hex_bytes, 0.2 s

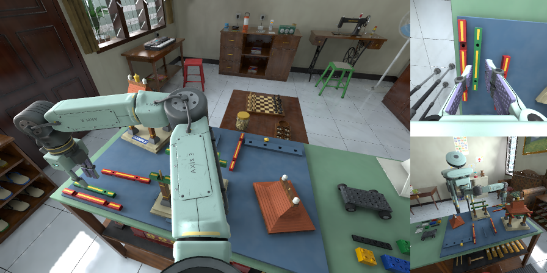R -399 489 341, 1 100 0, 22 0 98, 26. Base. Camera 567, 0 66 75, 100 0 0

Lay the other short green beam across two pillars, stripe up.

85E7D38EF7F2806869C7F800800800
